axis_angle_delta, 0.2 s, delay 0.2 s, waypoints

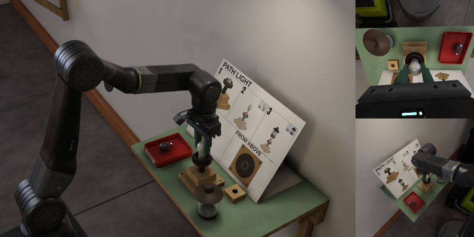R 556 -102 151, 0 0 -100, -1 100 0, 33. Camera -167 -991 1167, 45 64 -62, 82 -58 0

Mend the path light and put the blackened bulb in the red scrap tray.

position: 0.0 0.0 -0.2; rotation: 0.00 0.00 -1.00 27.5; gripper: 2.5
